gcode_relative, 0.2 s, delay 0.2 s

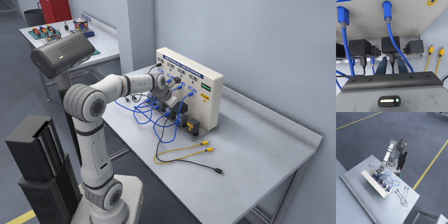R 296 409 112, 36 35 -87, 70 -71 1, 29. Base. Camera 375 -575 811, -9 81 -58, 99 12 0

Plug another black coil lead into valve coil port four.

G91 G1 X-10.2 Y-10.4 Z30.0 A0.0 B0.0 C-1.4 S28.6
